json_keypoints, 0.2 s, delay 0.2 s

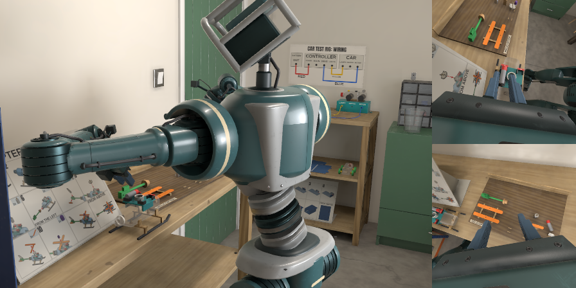R 477 -189 1086, 49 43 -76, 67 -74 2, 59. L 372 166 1004, 19 -67 -72, -96 -28 0, 21. Base. Camera -645 951 1423, 64 -73 -24, -75 -66 2
{"right": {"points": [418.4, -239.7, 1176.8, 450.8, -159.4, 1084.8, 504.1, -217.8, 1086.6]}, "left": {"points": [349.1, 246.1, 1089.9, 352.4, 159.9, 1004.0, 391.7, 171.2, 1004.0]}, "base": [0.0, 0.0, 0.000]}

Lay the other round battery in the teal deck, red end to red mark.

{"right": {"points": [484.8, -288.0, 1147.6, 473.1, -220.7, 1041.3, 546.3, -250.6, 1043.7]}, "left": {"points": [338.6, 283.5, 1134.7, 341.7, 197.2, 1048.9, 381.0, 208.4, 1048.8]}}
